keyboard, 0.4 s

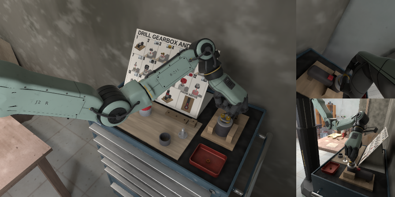R 268 589 556, 2 100 -2, 77 -3 -64, 0, tips 22 42 128, 24 69 131, 8 54 75, -14 52 67. Base. Camera 711, -3 67 74, 100 5 0

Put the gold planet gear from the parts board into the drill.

> f5
